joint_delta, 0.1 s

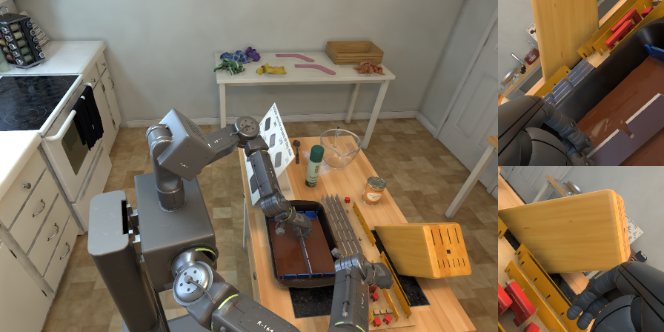R joints 114 62 -122 116 51 -50 70, 561 -254 1063, 17 1 -99, 99 3 17, 13, tips 12 27 104, 20 52 105, 5 52 105, -8 33 55, -18 33 50. L joints 96 27 -117 120 35 -65 99, 481 17 968, 10 -2 -99, -96 25 -10, 0, tips 12 -36 104, 19 -45 105, 5 -45 105, -9 -36 47, -18 -35 43. Torso joints 778. Base. Camera 41 -575 1894, 27 72 -64, 94 -33 3

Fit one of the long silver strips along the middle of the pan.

Rt500500499i501500500m500500500r500500500l500500499 L482497493492476502508500t506465476i495521489m499519488r500500500l500500500 B500500500
